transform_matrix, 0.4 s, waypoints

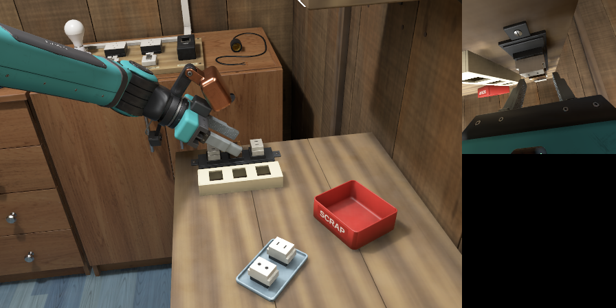R 668 20 843, 58 -55 -59, 69 73 0, 54. Camera 137 -481 1290, 60 58 -55, 66 -75 -6
matrix: -0.434 0.687 0.584 0.668 0.406 0.727 -0.554 0.020 -0.804 -0.003 -0.594 0.843; gripper: 0.054

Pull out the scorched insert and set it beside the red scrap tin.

matrix: -0.433 0.686 0.584 0.668 0.406 0.727 -0.553 0.019 -0.805 -0.002 -0.594 0.831
